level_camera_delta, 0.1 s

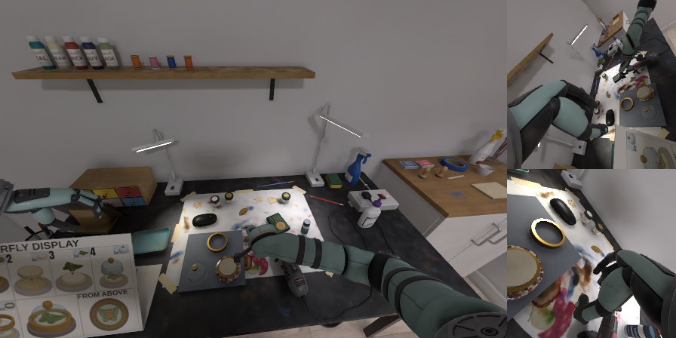R 5 614 359, 2 100 1, -25 -1 97, 27, tips 13 12 91, 13 66 91, 5 37 62. L -350 328 242, 13 98 11, -73 17 -66, 30, tips 13 -18 105, 18 -61 105, 4 -60 105. Base. Camera 711, 1 61 80, 100 -2 0

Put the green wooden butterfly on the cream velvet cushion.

R531500517500518501498t500503500i500498499m500500499 L500500500500500500499t500499500i500500500m500500500 B500500500
